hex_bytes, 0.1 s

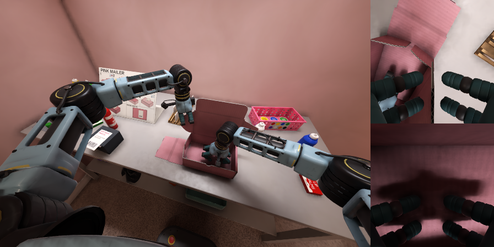R 148 576 319, -6 100 4, -96 -7 28, 25, tips 19 -20 109, 19 20 109, -19 20 109, -19 -21 109. L 2 409 426, 9 100 -1, -20 3 98, 19, tips 18 18 109, 19 -18 109, -19 -18 109, -19 18 109. Base. Head 17 45. Camera 573, 0 70 71, 100 0 0

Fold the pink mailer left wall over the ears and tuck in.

800800800800800800ADA800800800800800800800800800800800800800800800800800800D6C8007E27F88008227FF8008227FF8007DE7FF800800800800800
